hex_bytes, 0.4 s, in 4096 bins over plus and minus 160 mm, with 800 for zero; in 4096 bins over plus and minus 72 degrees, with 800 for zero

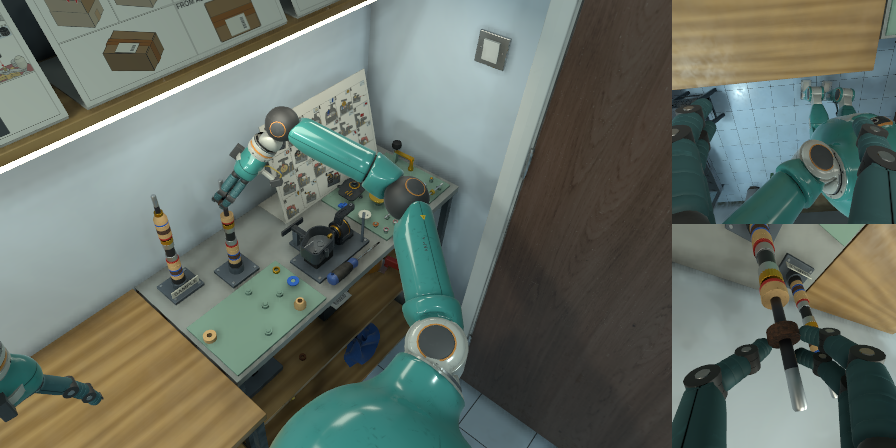R -249 797 906, -62 78 -7, -10 -17 -98, 22, tips 0 -20 146, 12 21 147, -12 16 146. L -376 662 297, 0 100 0, 77 0 64, 126, tips 0 75 145, 12 -74 147, -12 -74 147. Base. Camera 1058, 1 70 72, 100 -1 0

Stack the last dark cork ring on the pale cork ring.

8FB7B9946800800800F138007D381180084D81A800800800800800800800800800000800800800800800800800800800800800800
